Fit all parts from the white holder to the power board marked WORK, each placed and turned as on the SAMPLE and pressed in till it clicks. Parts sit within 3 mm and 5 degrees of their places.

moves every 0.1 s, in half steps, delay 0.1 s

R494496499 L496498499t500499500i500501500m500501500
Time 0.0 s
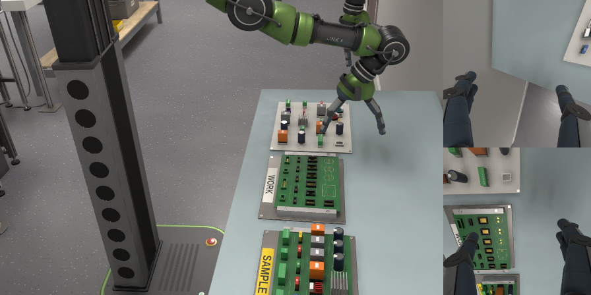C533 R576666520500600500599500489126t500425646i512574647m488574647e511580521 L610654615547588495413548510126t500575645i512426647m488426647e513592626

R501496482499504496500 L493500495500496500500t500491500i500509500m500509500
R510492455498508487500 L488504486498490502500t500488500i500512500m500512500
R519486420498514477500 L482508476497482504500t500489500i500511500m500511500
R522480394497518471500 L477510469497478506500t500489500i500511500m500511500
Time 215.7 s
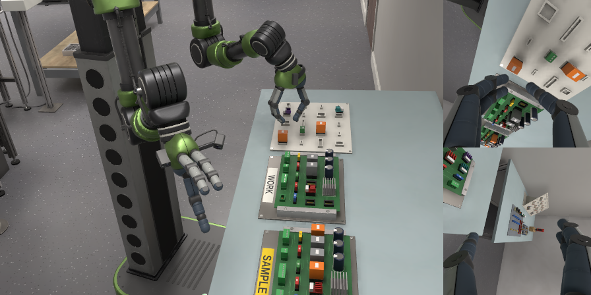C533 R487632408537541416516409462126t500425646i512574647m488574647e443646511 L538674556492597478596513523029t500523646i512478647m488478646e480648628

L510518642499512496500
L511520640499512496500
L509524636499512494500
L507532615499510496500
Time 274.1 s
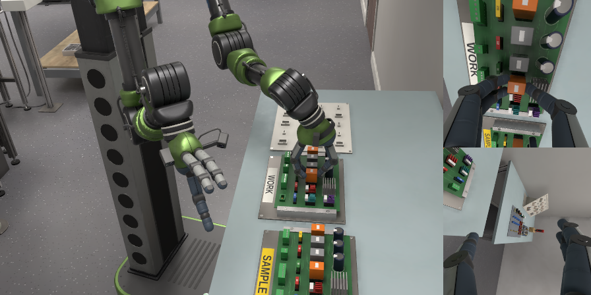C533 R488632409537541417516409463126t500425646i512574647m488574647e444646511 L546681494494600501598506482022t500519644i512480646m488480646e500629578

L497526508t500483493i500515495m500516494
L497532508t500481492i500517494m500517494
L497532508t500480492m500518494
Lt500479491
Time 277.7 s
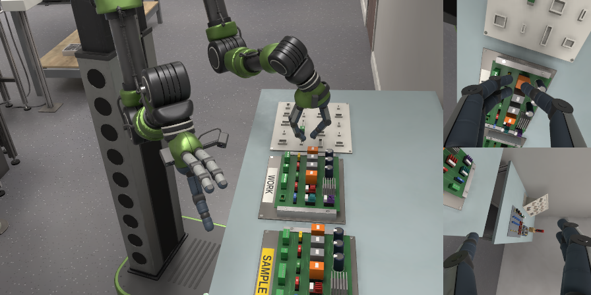C533 R488632409537541417516409463126t500425646i512574647m488574647e444646511 L548674531493600501600507505011t500514644i512485645m488486646e495643604

L507532636504476501500i500498501m500497501
L506532633504476501500
L505534617502480500500t500501500
L503534592502484500500
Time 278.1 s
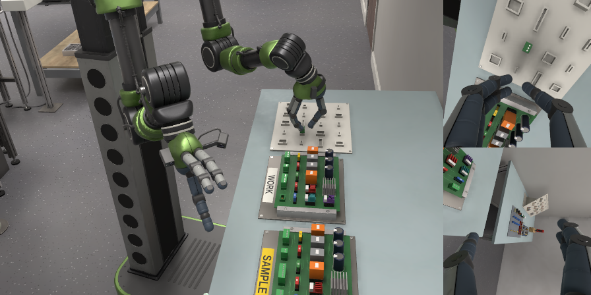C533 R488632409537541417516409463126t500425646i512574647m488574647e444646511 L550679554492600501598508519016t500517646i512483646m488484647e488647619

L502530555502490500500
L501520527
L501512508
hold
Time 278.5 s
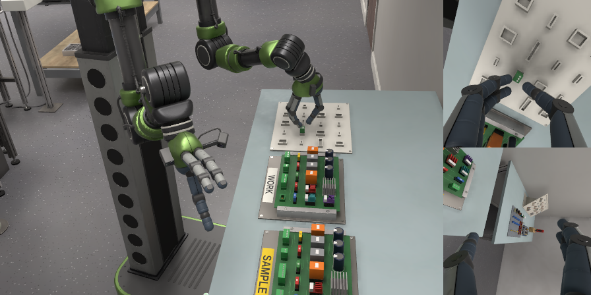C533 R488632409537541417516409463126t500425646i512574647m488574647e444646511 L550684563491600501597508525017t500518646i512483646m488484647e486647624

hold
L498498502
hold
L498500502
L500508502
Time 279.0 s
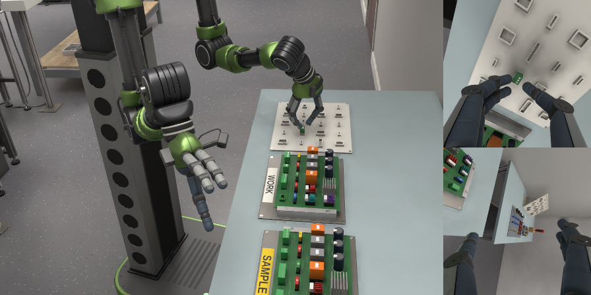C533 R488632409537541417516409463126t500425646i512574647m488574647e444646511 L550684563492600502597508525017t500518646i512483646m488484647e485648624

L500518502
L500522502
L497522504
L497516504
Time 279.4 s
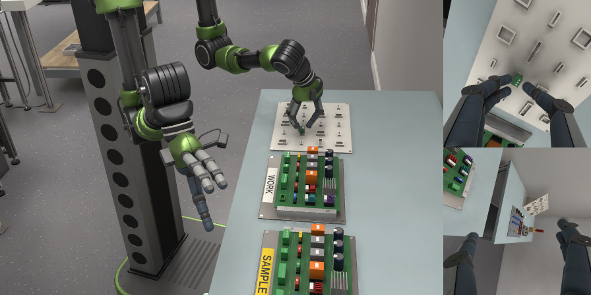C533 R488632409537541417516409462126t500425646i512574647m488574647e444646511 L550687563491600502597508525017t500518646i512483646m488484647e485648624

L498510502
hold
hold
hold
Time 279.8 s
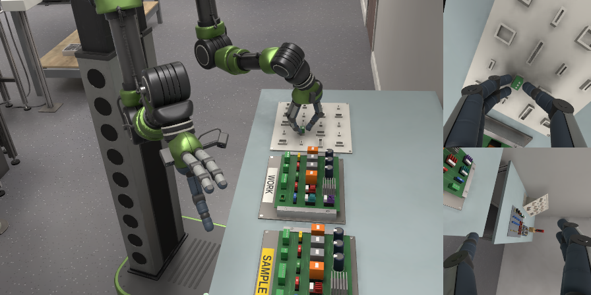C533 R488632409537541417516409462126t500425646i512574647m488574647e444646511 L550689563492600502597508525017t500518646i512483646m488484647e485648624

Lt500495500i500505500m500505500
hold
Lt500495500i500505500m500505500
Lt500495500i500505500m500505500
Lt500500499i500500499m500505500
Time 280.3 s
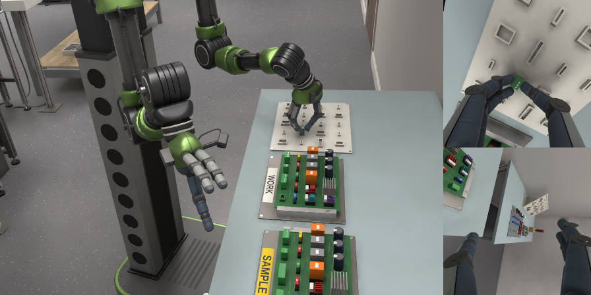C533 R488632409537541417516409463126t500425646i512574647m488574647e444646511 L550689563492600502597508525008t500513646i512487647m488489647e485648624

Lm500505500
Lt500498499i500502499m500501499
Lt500494498i500505499m500502498
Lt500491497i500507498m500503498
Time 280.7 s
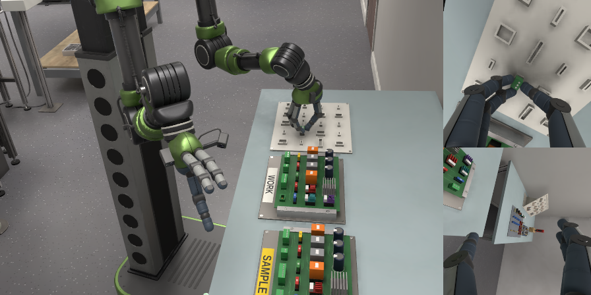C533 R488632409537541417516409462126t500425646i512574647m488574647e444646511 L550689563492600502597508525006t500513645i512487646m488493646e485648624

Lt500490497i500509497m500505498
L500496502
L500490502t500492497i500510497
L500480502t500495498i500508497m500501499
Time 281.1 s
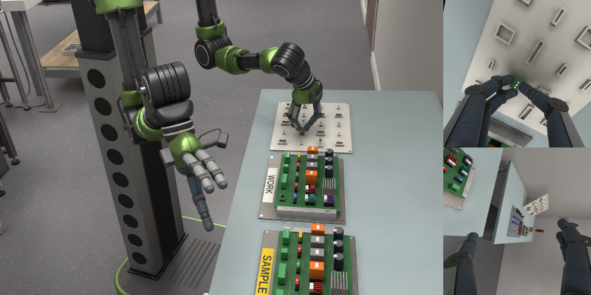C533 R488632409537541417516409463126t500425646i512574647m488574647e444646511 L550689563492600502597508525003t500510645i512486647m488495645e485648624

L498470502m500501500
L495464485
L486464455
L476470420
